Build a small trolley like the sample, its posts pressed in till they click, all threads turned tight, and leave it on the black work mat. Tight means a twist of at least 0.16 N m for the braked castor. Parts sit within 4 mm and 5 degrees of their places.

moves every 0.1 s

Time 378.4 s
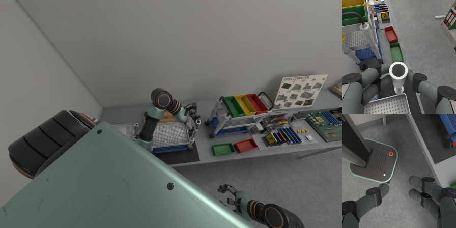C556 R560667247465591522525486596029t500476645i512523646m488523647e548620161 L532623321571570492486503401016t500517644i512485646m488484646e457632273 E533555

L498500501
L497500500
L498500498
L499500497
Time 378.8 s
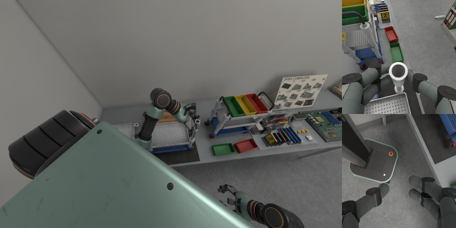C556 R560667247465591522525486596029t500476645i512523646m488523647e549620161 L531624321571570492486503401015t500517644i512485646m488484646e456632274 E533555

L500500496
L502500497
L503500498
L503500500
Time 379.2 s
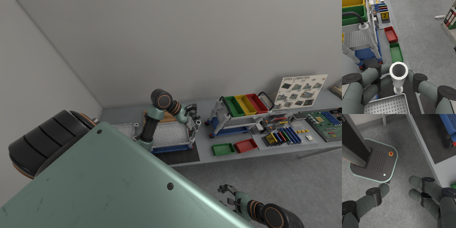C556 R560667247465591522525486596029t500476645i512523646m488523647e548620161 L532624320571570492486504401016t500517644i512485646m488484646e458632272 E533555

L502499501
L500499503
L499500503
L498500502500500500500
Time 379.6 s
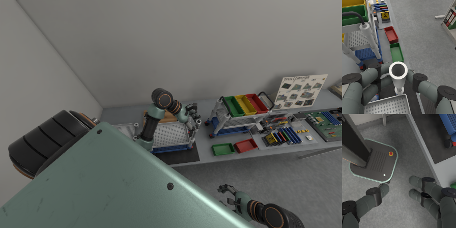C556 R560667247465591522525486596029t500476645i512523646m488523647e548620161 L533624321571570492486503401016t500517644i512485646m488484646e458632273 E533555

L497500501
L496500500
L497500499500500500500
L500500498
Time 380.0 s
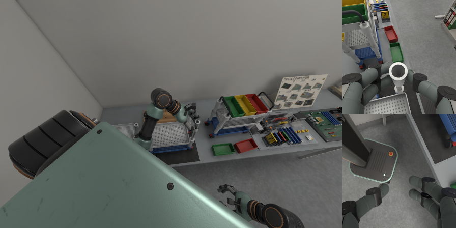C556 R560667247465591522525486596029t500476645i512523646m488523647e548620161 L532624321571570492486503401015t500517644i512485646m488484646e456632274 E533555

L501500498
hold
hold
hold
L499508499
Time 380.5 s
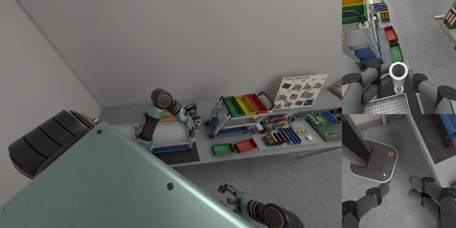C556 R560667247465591522525486596029t500476645i512523646m488523647e548620161 L532624321571570492486503401015t500517644i512485646m488484646e457632273 E533555

L499517499
L499524499
L499525499
L499526499
